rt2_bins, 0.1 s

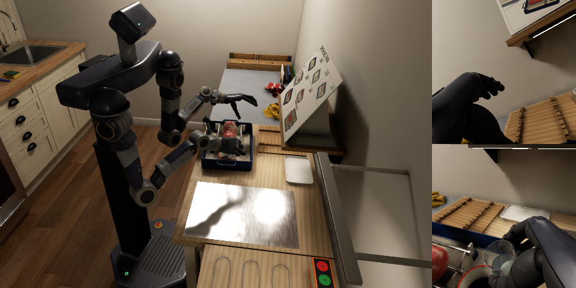R 392 190 128, -5 64 -76, 95 28 17, 41, tips 15 15 125, 21 70 125, 4 72 125, -13 69 122, -28 68 109. L 384 471 176, 68 8 -73, -67 -34 -66, 96, tips 15 9 124, 21 -103 125, 4 -104 125, -12 -104 122, -27 -102 104. Base. Camera 712 -931 961, -28 77 -57, 94 34 1

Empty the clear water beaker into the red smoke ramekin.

0 129 128 128 119 119 128 186 128 128 128 128 128 128 128 128 128 128 128 128 128 128 128 128 128 128 128 128 128 0 128 128 128 128 128 128 128 128 128 128 128 128 128 128 128 128 128 128
